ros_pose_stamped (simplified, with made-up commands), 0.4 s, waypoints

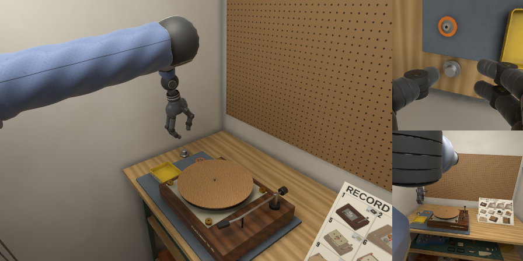R 938 -70 203, 20 0 -98, -96 22 -19, 45, tips 0 -34 176, 15 33 178, -15 33 178. Base. Camera 121 -863 796, 67 58 -47, 63 -77 -5
pose: {position: {x: 0.9376, y: -0.0701, z: 0.2032}, orientation: {x: -0.623, y: 0.776, z: -0.064, w: 0.076}}
gripper: {position: 0.0448}
thumb: {thumb_x: 0.0000, thumb_y: -0.0342, thumb_z: 0.1764}
index: {index_x: 0.0152, index_y: 0.0333, index_z: 0.1781}
middle: {middle_x: -0.0152, middle_y: 0.0329, middle_z: 0.1779}
base: {forward: 0.0000, left: 0.0000, turn_left: 0.000}

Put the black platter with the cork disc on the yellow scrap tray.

pose: {position: {x: 0.8298, y: -0.1688, z: 0.2048}, orientation: {x: -0.644, y: 0.726, z: -0.151, w: 0.186}}
gripper: {position: 0.0451}
thumb: {thumb_x: 0.0000, thumb_y: -0.0345, thumb_z: 0.1763}
index: {index_x: 0.0152, index_y: 0.0341, index_z: 0.1782}
middle: {middle_x: -0.0152, middle_y: 0.0331, middle_z: 0.1780}
base: {forward: 0.0000, left: -0.0001, turn_left: 0.000}
